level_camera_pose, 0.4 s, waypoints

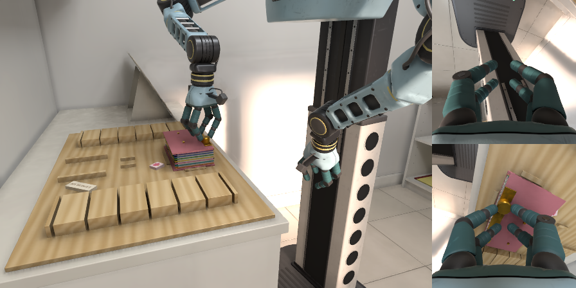R -45 256 792, -6 100 5, -76 -1 -65, 19, tips 18 -17 131, 19 18 131, -19 13 129, -19 -12 129. L 275 380 758, 11 88 45, -62 -29 72, 19, tips 19 18 131, 19 -18 131, -19 -18 131, -19 18 131. Base. Camera 1140, -1 34 94, 100 2 0
R489564448494600505424499435019t500500500i500500500m500500500r500500500 L569595439511588545438471572019t500500500i500500500m500500500r500500500 B500500500

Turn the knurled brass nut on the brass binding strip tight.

R493564449503600508408499539000t500506498i500491497m500497499r500503499 L569595440511588545438471572020r500500499
